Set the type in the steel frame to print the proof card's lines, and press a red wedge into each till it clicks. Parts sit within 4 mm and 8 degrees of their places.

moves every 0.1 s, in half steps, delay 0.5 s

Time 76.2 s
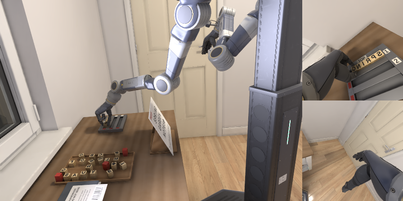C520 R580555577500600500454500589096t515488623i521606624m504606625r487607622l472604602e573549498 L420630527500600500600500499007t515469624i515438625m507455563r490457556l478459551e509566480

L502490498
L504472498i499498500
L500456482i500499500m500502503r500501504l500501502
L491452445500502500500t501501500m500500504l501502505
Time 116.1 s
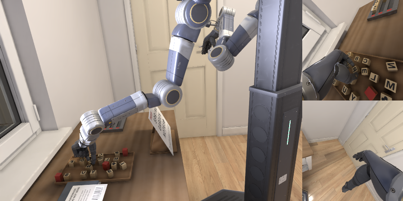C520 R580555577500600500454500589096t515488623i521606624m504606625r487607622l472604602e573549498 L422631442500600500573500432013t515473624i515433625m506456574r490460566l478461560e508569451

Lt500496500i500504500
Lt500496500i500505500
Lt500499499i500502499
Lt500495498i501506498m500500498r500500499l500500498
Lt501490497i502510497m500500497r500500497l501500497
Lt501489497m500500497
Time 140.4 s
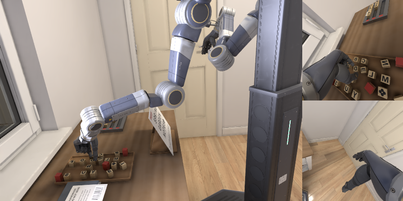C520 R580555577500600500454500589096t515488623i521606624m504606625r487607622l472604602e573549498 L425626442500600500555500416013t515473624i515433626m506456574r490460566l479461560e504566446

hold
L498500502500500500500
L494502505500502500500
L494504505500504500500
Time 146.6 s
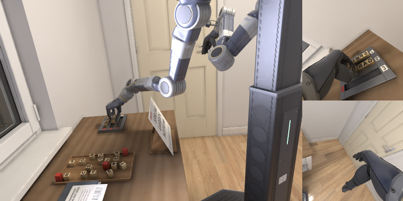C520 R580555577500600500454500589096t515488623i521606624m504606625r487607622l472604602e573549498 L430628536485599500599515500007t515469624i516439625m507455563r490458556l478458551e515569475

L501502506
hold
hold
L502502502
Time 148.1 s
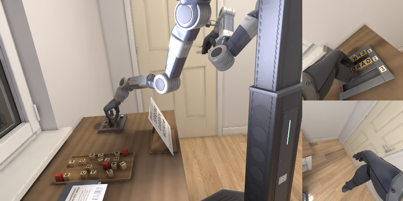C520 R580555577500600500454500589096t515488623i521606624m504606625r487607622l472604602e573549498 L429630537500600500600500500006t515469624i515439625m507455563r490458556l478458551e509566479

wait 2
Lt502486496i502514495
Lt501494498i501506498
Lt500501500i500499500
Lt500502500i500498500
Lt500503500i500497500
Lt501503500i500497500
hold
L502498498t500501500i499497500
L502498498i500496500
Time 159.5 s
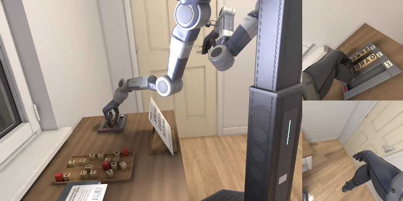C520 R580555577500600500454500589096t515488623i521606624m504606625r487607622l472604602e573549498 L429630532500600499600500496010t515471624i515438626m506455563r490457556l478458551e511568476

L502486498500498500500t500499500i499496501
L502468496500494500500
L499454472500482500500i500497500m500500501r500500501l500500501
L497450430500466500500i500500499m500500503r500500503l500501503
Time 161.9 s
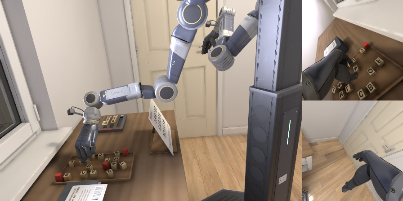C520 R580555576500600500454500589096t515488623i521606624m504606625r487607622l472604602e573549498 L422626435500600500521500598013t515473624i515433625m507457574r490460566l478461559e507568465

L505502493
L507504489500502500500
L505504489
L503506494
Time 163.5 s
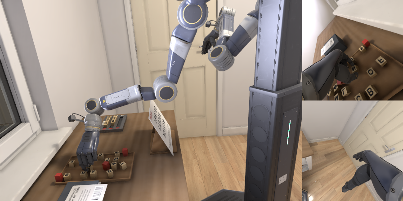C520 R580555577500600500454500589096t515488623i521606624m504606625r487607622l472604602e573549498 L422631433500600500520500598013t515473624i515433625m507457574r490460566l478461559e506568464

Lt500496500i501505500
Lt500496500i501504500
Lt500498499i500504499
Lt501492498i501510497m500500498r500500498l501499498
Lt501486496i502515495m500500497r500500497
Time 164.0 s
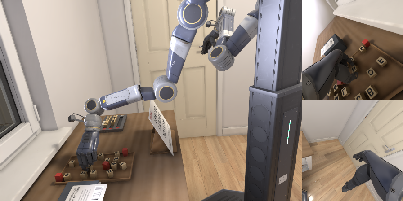C520 R580555577500600500454500589096t515488623i521606624m504606625r487607622l472604602e573549498 L422631433500600500520500598010t515471624i515435626m507457574r490460566l478461559e506568464

Lt501485495m500500497r500500497l501500497
L504494500t501484495i502515495m500500497r500500497l501500498
L504476500500502500500m500500497r500500497l500500498
L503454506500508502500m500500497r500500497l500500498
L505438532500522502500m500500497r500500497l500500498
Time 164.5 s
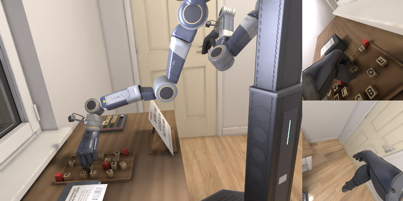C520 R580555577500600500454500589096t515488623i521606624m504606625r487607622l472604602e573549498 L422631433500600500520500598006t515469624i515439625m507456572r490460564l479460558e506568464

L510432563500538504500
L511452595499546506500i503515495m500500497r500499497l500499498
L513480615499550506500
L514496625498552504500m500500497l500499498
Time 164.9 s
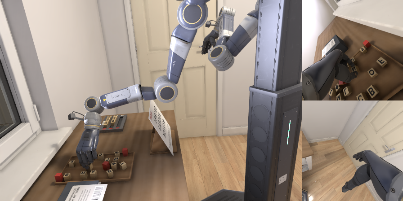C520 R580555577500600500454500589096t515488623i521606624m504606625r487607622l472604602e573549498 L422626433499600500523500597006t515469624i515439625m507456569r490460561l479460555e508569464

L514500627498552504500
L512498625497550506500t502485496m500499498r500499499l500499499
L514498625497550506500
L514500627497550506500
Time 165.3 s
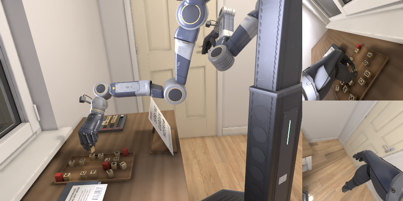C520 R580555577500600500454500589096t515488623i521606624m504606625r487607622l472604602e573549498 L424617449496600500548502588006t515468624i516439625m507456566r490459558l479460553e516572465

L514500627497550506500r499498499
L514498625497552506500
L514498623496552504500e485496507
L513506617494548505500e477494512
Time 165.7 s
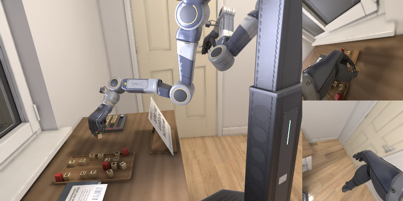C520 R580555577500600500454500589096t515488623i521606624m504606625r487607622l472604602e573549498 L426616477492600499578507563006t515468624i517439626m507456563r490459557l478459551e524573464

L512516605495542507500
L511528571496532504500t503485495
L505534536498520502500
L503522512
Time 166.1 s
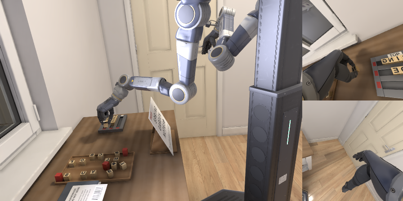C520 R580555577500600500454500589096t515488623i521606624m504606625r487607622l472604602e573549498 L429617508487599499596513523006t515468624i517439626m507455563r490457556l478458551e524573466

L502506500502502500500
hold
hold
hold
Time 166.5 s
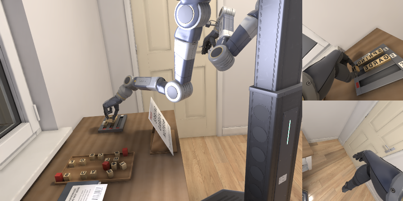C520 R580555577500600500454500589096t515488623i521606624m504606625r487607622l472604602e573549498 L430622524484599499599516500006t516468624i517439626m507455563r490457556l478458551e521572468

L502502500
L502508500500498502500
L502510500
L504508500500498500500
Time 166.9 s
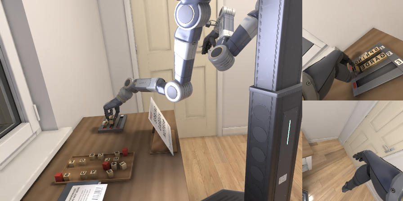C520 R580555576500600500454500589096t515488623i521606624m504606625r487607622l472604602e573549498 L430624525484599500599516498006t516468624i517439626m507455563r490457556l478458551e520572468

L504508500
L502508500
L500506500
L504502500
L506500499
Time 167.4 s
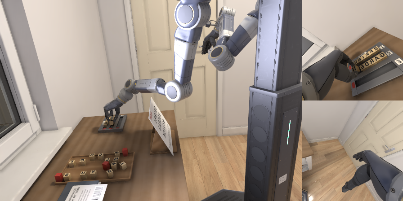C520 R580555577500600500454500589096t515488623i521606624m504606625r487607622l472604602e573549498 L430626525484599500599516498006t516468624i517439626m507455563r490457556l478458551e520572468

L504502500501500494500
L498504500501500486500
L494506501500500480500
L494508501500500480500
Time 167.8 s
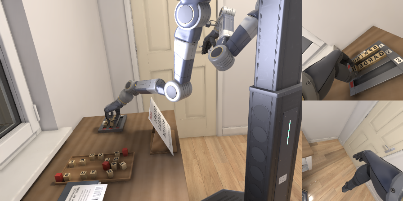C520 R580555577500600500454500589096t515488623i521606624m504606625r487607622l472604602e573549498 L430628525484599500599516499006t516468624i517439626m507455563r490457556l478458551e520572469

L496506504499500486500
L501502506
L503500506
hold
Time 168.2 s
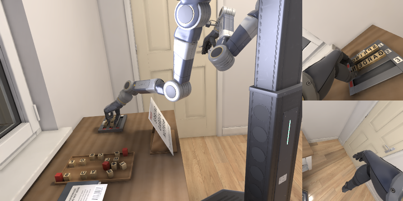C520 R580555576500600500454500589096t515488623i521606624m504606625r487607622l472604602e573549498 L430629525491600500600509499006t516468624i516438626m507455563r490457556l478458551e517571471

hold
hold
Lt502490497i501510497
Lt500498499i500502499
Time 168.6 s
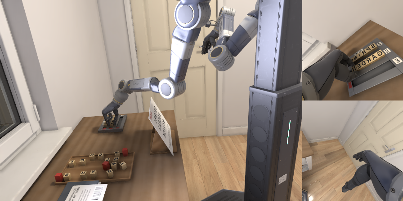C520 R580555577500600500454500589096t515488623i521606624m504606625r487607622l472604602e573549498 L429630526499600499600501499006t516468624i516439626m507455562r490457556l478458551e514570473

Lt500501500i500499500
Lt500502500i500497500
Lt500503500i500496500
hold
Lt501502500i500497500
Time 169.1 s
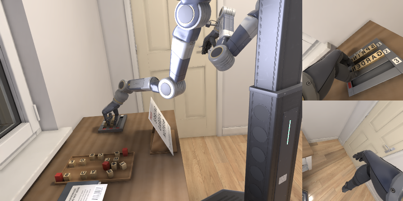C520 R580555576500600500454500589096t515488623i521606624m504606625r487607622l472604602e573549498 L429630527499600499600501499006t516468624i516439626m507455562r490457556l478458551e514569473

Lt501502500
L502492498500502500500i500497501
L502472496500512500500i500497501
L503454486500528500500t500499500
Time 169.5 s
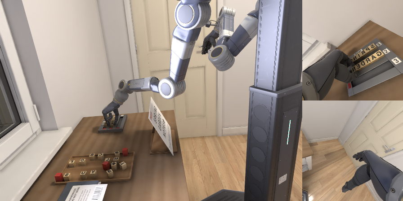C520 R580555577500600500454500589096t515488623i521606624m504606625r487607622l472604602e573549498 L429630527499600500600501499010t516471624i516436625m507455562r490457556l478458551e514569473

L509454463500550498500t499500500m500501505r500501502l500501501e515514444
L517462442500568498500i499500499m500502507r500502506l501502505e517514426
L520476430500574500500m499502507r500501504l500501504e520510430
L519488428500574500500m499500506r501503504l500501503e513504441
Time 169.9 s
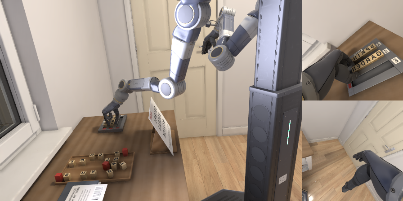C520 R580555577500600500454500589096t515488623i521606624m504606625r487607622l472604602e573549498 L430629527500600499600500497014t516473624i516434626m507455562r490457556l478458551e514570473

L519496426500576498500r500502504l501502503e499498448
L519498422500580498500m500500502l501501503e490494457
L518498418502582498500m500499502r500500502e477492466
L520500416502584498500r500500502l500500501e463486467
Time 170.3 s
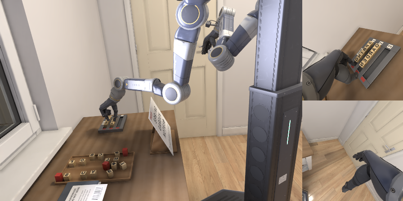C520 R580555576500600500454500589096t515488623i521606624m504606625r487607622l472604602e573549498 L432620518500600499591500458013t516473624i516433625m507457568r490459560l478460554e518572462

L522498414500584498500r500499502l500500501e450480464
L522498414500584498500m500500501l500500501
L522500414500584498500
L520498414500586498500
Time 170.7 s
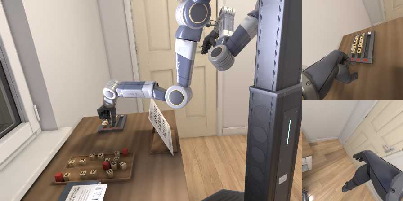C520 R580555577500600500454500589096t515488623i521606624m504606625r487607622l472604602e573549498 L436620499499600499546500411013t516473624i515432625m506457573r490461564l479461558e518572450

L522498414498586498500
L522498414498584498500
L522500414498584496500
L522502414498584496500
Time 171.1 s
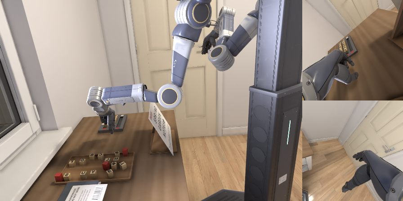C520 R580555576500600500454500589096t515488623i521606624m504606625r487607622l472604602e573549498 L440620484499600500493500400013t516473624i515432625m506456574r490460566l478461559e510569444

L517512426498572498500
L513524447498556498500
L509520469498534498500
L505508487498514500500
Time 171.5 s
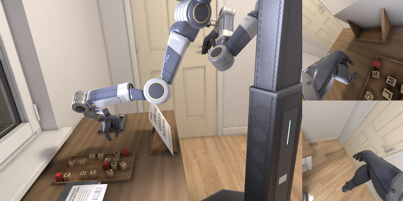C520 R580555577500600500454500589096t515488623i521606624m504606625r487607622l472604602e573549498 L444620463499600501429500430013t516473624i515432625m506457574r490460566l478461559e497560436

hold
hold
hold
hold
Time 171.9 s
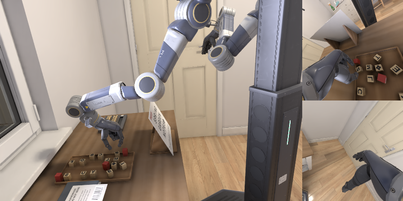C520 R580555576500600500454500589096t515488623i521606624m504606625r487607622l472604602e573549498 L447624452500600501406500465013t516473624i515432625m506457574r490460566l478461559e492556434

hold
L504500504e496496496
L505504508
L505504506
L504506504
L504508502
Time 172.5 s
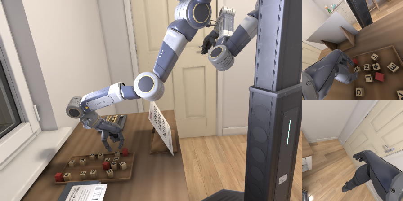C520 R580555577500600500454500589096t515488623i521606624m504606625r487607622l472604602e573549498 L447624451500600500406500466013t516473624i515432625m506457574r490460566l478461559e492556434

L504510500
L502510500
L502510500
L502510500
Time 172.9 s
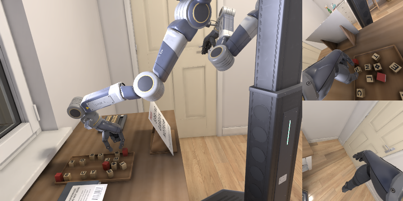C520 R580555577500600500454500589096t515488623i521606624m504606625r487607622l472604602e573549498 L447625453500600500406500466013t516473624i515432625m506457574r490460566l478461559e492556434

L502508500
L502508500
L502508500
L504510498i500501501
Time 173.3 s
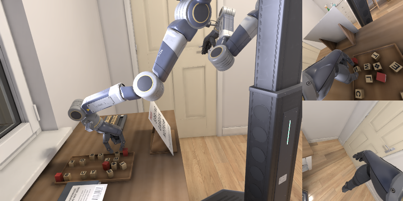C520 R580555577500600500454500589096t515488623i521606624m504606625r487607622l472604602e573549498 L447628453500600500406500466013t516473624i515432625m506457574r490460566l478461559e492556435

hold
L502500500
hold
hold
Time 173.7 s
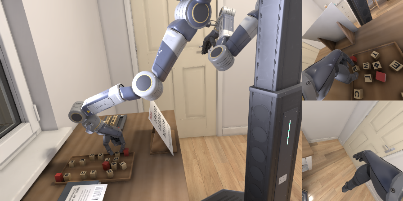C520 R580555577500600500454500589096t515488623i521606624m504606625r487607622l472604602e573549498 L447630453500600500406500466013t516473624i515433625m506457574r490460566l478461559e491555436

Lt499498501i500506500
Lt499497501
Lt500496500i500506499
Lt500494500
Lt501493498i501508498m500500499r500500499
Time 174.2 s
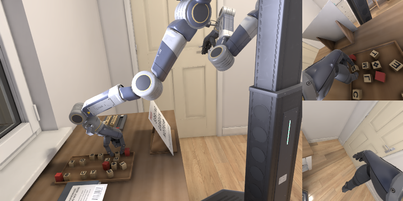C520 R580555577500600500454500589096t515488623i521606624m504606625r487607622l472604602e573549498 L447631453500600500406500466013t516473624i515434626m506457574r490460566l478461559e490555436

Lt501488496i502513496m500500497r500500497l501499498
L502494500500498500500t501484495i503518494l501499497
L502478500500496500500m500500497r500500497
L502458504500488500500m500500497r500500497l501500498
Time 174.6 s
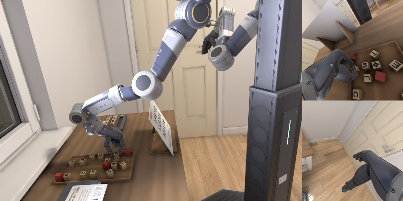C520 R580555577500600500454500589096t515488623i521606624m504606625r487607622l472604602e573549498 L447631453500600500406500466008t515471625i515439626m506457574r490460566l478461559e490555436

L502440524500464502500m500500497r500500497l501500498
L500434548500440504500t502484495m500500497r500500497l500500498
L499452572500426504500
L496476591502422504500t502485495i503515495m500500497r500499497l500500498
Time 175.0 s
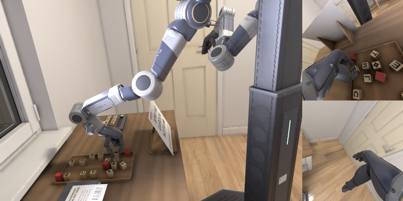C520 R580555577500600500454500589096t515488623i521606624m504606625r487607622l472604602e573549498 L447631453500600500406500465006t515470624i516440626m506456572r490460563l479460557e491555436

L495490601505422506500
L496496603505422506500i502515495m500500497r500499498l500499498e557536533
L496500603505422506500
L496500603505422506500t502484495i502516494m500499498r500499499
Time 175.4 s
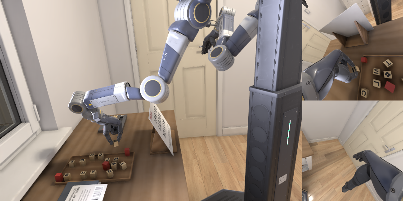C520 R580555576500600500454500589096t515488623i521606624m504606625r487607622l472604602e573549498 L447618463498600499427498432006t515470624i516440625m506456568r490460560l479460554e499561435

L496500603507422505500
L494500603507420507500m500499498r499499499l500499499
L494500603507420507500
L496498603507424507500
